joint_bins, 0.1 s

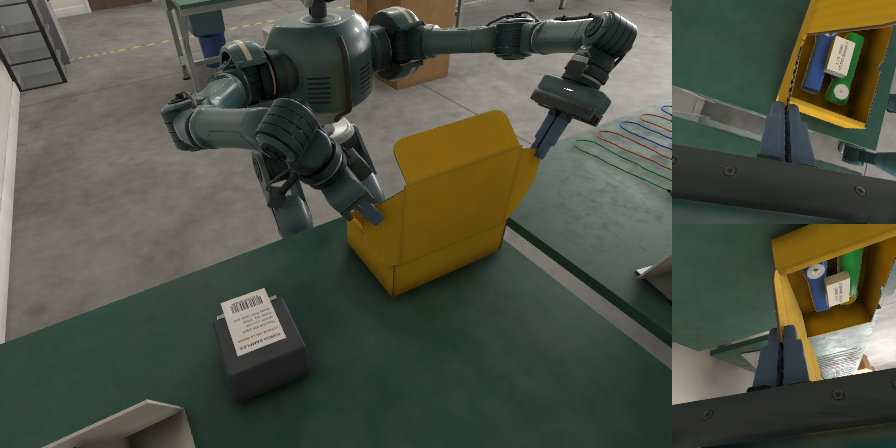R joints 101 37 -82 53 -60 90 -59, 603 -219 1011, 9 56 -82, -99 16 1, 2. L joints 101 24 -81 48 118 -89 -56, 616 123 1018, 6 -57 -82, -100 -9 0, 2. Torso joints 265. Base. Camera 1053 -516 1441, -69 35 -64, 49 87 -5

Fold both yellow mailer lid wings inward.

131 141 124 157 119 110 166 0 132 140 123 158 117 144 170 0 128 128 128 128
